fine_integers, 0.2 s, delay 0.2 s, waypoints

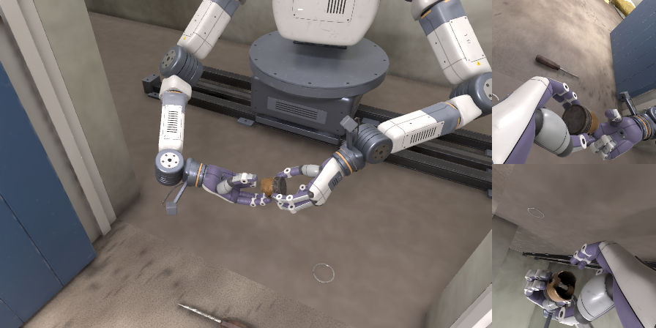R 562 -61 161, 1 93 38, -28 37 -89, 73, tips 15 3 124, 24 91 125, 6 91 125, -10 40 66, -21 39 60. L 565 -12 181, -3 -93 -38, -96 -8 27, 41, tips 14 -18 124, 24 -74 125, 6 -75 125, -10 -42 56, -22 -42 51. Base. Camera 1116 51 746, -72 -19 -67, -26 97 1
56185,-6122,16146,-11723,1793,2458,7306,1471,295,12442,2420,9101,12527,640,9101,12488,-961,4000,6618,-2137,3869,5988,56485,-1183,18149,16267,-12436,8034,4119,1449,-1835,12412,2397,-7416,12516,609,-7491,12503,-1036,-4235,5592,-2210,-4230,5083,0,0,0

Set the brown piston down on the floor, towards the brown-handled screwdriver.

46428,-9966,17412,-12911,2770,-629,7373,1509,278,12444,2417,9193,12525,641,9108,12483,-966,4004,6621,-2118,3863,5993,56822,-1798,17707,16436,-13334,7726,2666,1738,-3639,12015,2274,-6358,12323,595,-6520,12239,-1060,-4238,5582,-2170,-4229,5068,2,-3,11
